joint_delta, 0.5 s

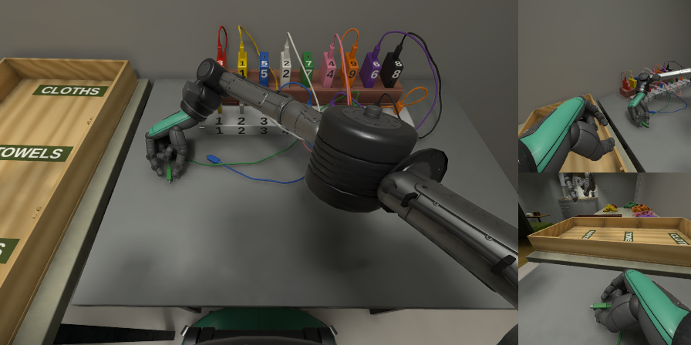R joints 77 -18 -81 22 121 -76 -43, 441 199 15, -62 6 -78, 10 99 0, 8, tips 15 30 124, 15 63 125, 7 44 74, -10 40 66, -21 39 59. L joints 90 129 -90 123 147 -44 -34, 342 399 193, 16 -55 -82, -96 11 -26, 13, tips 15 -28 124, 15 -67 125, 6 -44 74, -10 -40 66, -21 -39 59. Torso joints 224. Base. Head 0 48. Camera 140 0 461, 55 0 -83, 0 -100 0

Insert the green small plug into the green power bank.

R526445490423472471400499t500500501i500501500m499500500r500500500l501500500 L500500500500500500500499t500500500i500500500m500500500r500500499l500500499 B500500500 E499499
